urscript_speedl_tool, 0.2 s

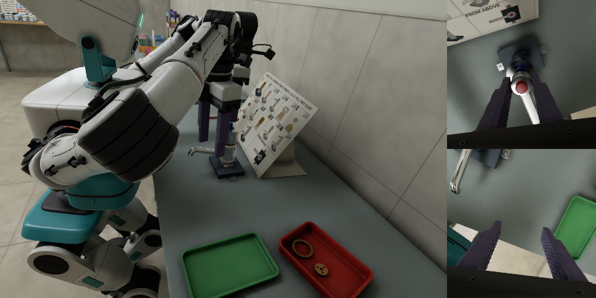R -2 312 512, 0 100 0, 55 0 -83, 66. L 59 317 714, 0 100 0, 9 0 -100, 33. Base. Camera 530, 5 53 85, 100 -9 0

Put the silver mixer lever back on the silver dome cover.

speedl(in_tool([0.000, 0.000, 0.000, 0.00, 0.00, 0.00]), a=5) # right
rq_move(123) # right
speedl(in_tool([0.005, -0.002, 0.032, 0.00, 0.00, 0.00]), a=5) # left
rq_move(254) # left
set_base([0.000, 0.000, 0.00])
